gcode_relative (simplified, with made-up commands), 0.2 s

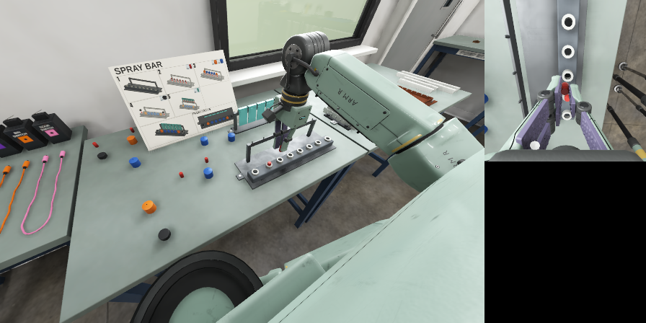R 491 -340 111, 0 0 -100, -100 1 0, 10. Base. Camera 224 -40 455, 58 -34 -74, -50 -87 0

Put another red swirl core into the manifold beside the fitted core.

G91 G1 X-3.3 Y-1.6 Z-17.9 A0.0 B0.0 C0.0 S0.0
